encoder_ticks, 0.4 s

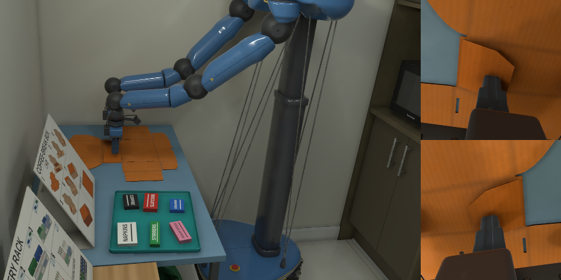R joints -8 37 47 6 -83 7, 634 -113 838, 0 11 -99, 1 -99 -11, 0. L joints -16 41 39 6 -78 16, 632 31 837, 0 -11 -99, 1 -99 11, 0. Torso joints 735. Base. Camera 703 1742 1648, -24 -88 -40, -97 23 9
1957,2468,2580,2122,1104,2123,0,1864,2519,2487,2119,1160,2226,0,735,0,0,2048

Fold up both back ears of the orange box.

1979,2368,2870,2089,913,2117,0,1879,2396,2823,2088,937,2230,0,735,0,0,2048
